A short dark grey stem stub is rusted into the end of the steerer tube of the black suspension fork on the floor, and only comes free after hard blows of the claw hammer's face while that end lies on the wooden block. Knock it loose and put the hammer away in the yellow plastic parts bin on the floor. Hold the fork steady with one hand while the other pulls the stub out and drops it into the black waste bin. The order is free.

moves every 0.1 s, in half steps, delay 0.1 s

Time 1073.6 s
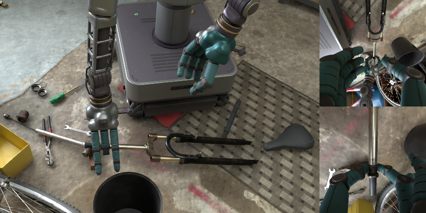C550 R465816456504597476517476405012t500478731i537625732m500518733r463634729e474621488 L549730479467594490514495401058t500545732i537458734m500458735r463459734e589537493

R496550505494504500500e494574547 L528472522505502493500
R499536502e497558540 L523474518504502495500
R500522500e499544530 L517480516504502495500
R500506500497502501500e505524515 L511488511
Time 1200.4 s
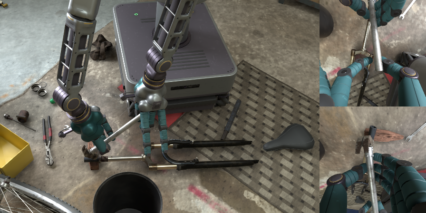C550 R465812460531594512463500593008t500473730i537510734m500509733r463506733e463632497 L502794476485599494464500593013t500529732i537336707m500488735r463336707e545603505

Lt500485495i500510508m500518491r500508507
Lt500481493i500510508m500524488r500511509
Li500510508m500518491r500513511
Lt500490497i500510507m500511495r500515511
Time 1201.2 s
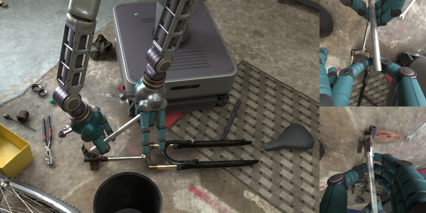C550 R465812460531594513464499593006t500474730i537510733m500508733r463504732e463632497 L502794476485599494464500593000t500522730i537356722m500497730r463362727e545603505

Ri500489496r500495498 Lt500499500i500502501m500501500r500491493
Rt500509496i500494498m500496499r500495498 L501496503t500491497i500497498m500514494
Rt500509497i500499501m500495499 Lt500483494i500499500m500524488r500500499
Lt500500501i500473481m500495503r500480484
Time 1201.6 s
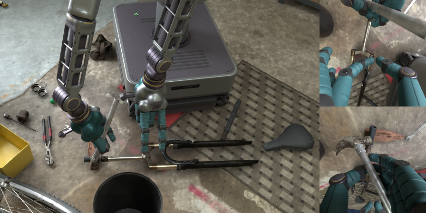C550 R465812460531594513463500593000t500481728i537499729m500505731r463500731e462632497 L503794476485599494464500593000t500523730i537363726m500496731r463356722e545603505

Rt500507498m500495499r500502501 Lt500501502m500492504
Rt500504499i500501501m500495499r500504502
Rt500503499i500500501m500495499r500501502 Lt500499501
Rt500499501i500502502m500497500r500501502 Lt500497501
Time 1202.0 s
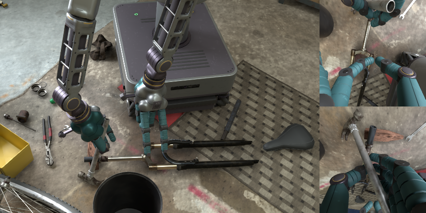C550 R465812460531594513463500593000t500483728i537501731m500506733r463499731e462632497 L503794476485599494464500593002t500522731i537338708m500491734r463338708e545603505

Ri500501501
Rt500501500 Lt500496500
Ri500499500m500497499 Lt500495500m500500501
Rt500503499m500496499 Lt500495500m500501500
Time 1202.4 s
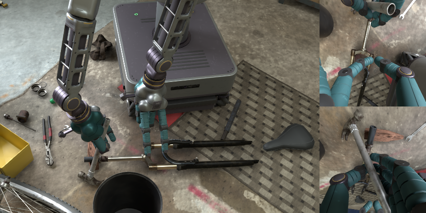C550 R465812460531594512463500593000t500481730i537503733m500506734r463500733e462632497 L503794477485599494464500593001t500519732i537336707m500490734r463336706e545603505

Lt500495500
Rt500504499i500498500 Lt500498499m500502499
Ri500498499 Lt500492496i500503502m500513494r500503503
Rt500505498m500496498r500499499 Lt500496498i500510508m500507497r500510508
Rt500505498i500498499m500495498 Lt500498499i500510508m500505498
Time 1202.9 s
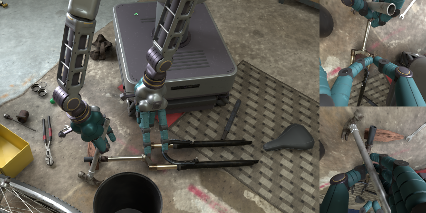C550 R465812460531594512463500593000t500481730i537502733m500505734r463500733e462632497 L503794477485599494464500593000t500515732i537337708m500491735r463337707e545603505

Li500510508r500510508
Li500510507m500504498r500507505
Lt500498499i500509506m500504499r500506505
Li500506504m500503499r500506505
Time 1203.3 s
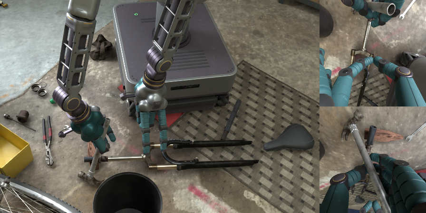C550 R465812460531594513463500593000t500481730i537502733m500505734r463499732e462632497 L503794477485599494464500593000t500515732i537349717m500491734r463348716e545603505

Rt500503499m500496499r500502501 Lt500499499r500505504
hold
Rr500501501
Lt500500499i500498499m500501499r500499499
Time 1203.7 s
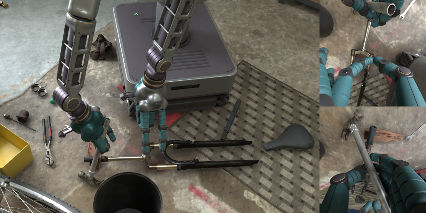C550 R465812460531594513463500593000t500481730i537502733m500505734r463501733e462632497 L503794477485599494464500593000t500516731i537355721m500491735r463355721e545603505

Lt500506500i500491494m500493500r500491494
Lt500512500i500484488m500484500r500484488
Lt500514501i500484487m500482501r500483487
Lm500487500
Lt500505500
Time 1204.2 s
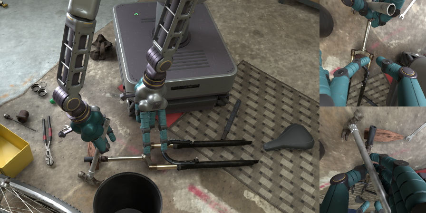C550 R465812460531594513463500593000t500481730i537502733m500505734r463501733e462632497 L503794477485599494464500593023t500527732i537339709m500476735r463338709e545603505

hold
hold
L502498501
L502502501
L501502503t500496500m500504500
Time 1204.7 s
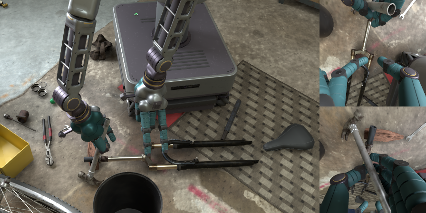C550 R465812460531594513463500593000t500481730i537502733m500505734r463501733e462632497 L503794476485599494464500593029t500530732i537336707m500472734r463336707e545603505

L501500503
Lt500496500m500504500
Lt500496500m500504500
Lt500496500m500504500
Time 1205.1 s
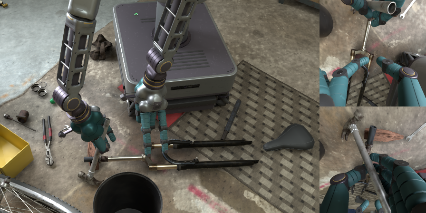C550 R465812460531594513463500593000t500481730i537502733m500505734r463501733e462632497 L503795477485599494464500593022t500526732i537336707m500476734r463336707e545604505

Lt500496500m500504500
Lt500496500m500504500
Lt500496500m500504500
Lt500496500m500504500
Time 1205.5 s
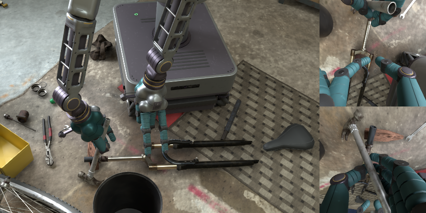C550 R465812460531594513463500593000t500481730i537502733m500505734r463501733e462632497 L503795477485599494464500593013t500522731i537336707m500481734r463336707e545604505

Lt500496500m500505500
Lt500496500m500504500
Lt500496500m500505500
Lt500496500m500505500
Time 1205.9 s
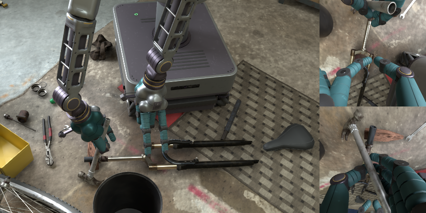C550 R465812460531594513463500593000t500481730i537502733m500505734r463501733e462632497 L503795477485599494464500593003t500517731i537336707m500486734r463336707e545604505

Lt500496500m500505500
Lt500496500
Lt500498499i500501501m500504498r500501501
Lt500497499i500507506m500505498r500505504
Li500509507r500507506
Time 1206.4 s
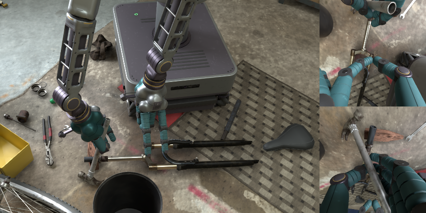C550 R465812460531594513463500593000t500481730i537502733m500505734r463501733e462632497 L503795477485599494464500593000t500514732i537337707m500489735r463336707e545604505

Li500510508r500507506
Li500509507m500505498r500509507
Li500507505
Li500507505
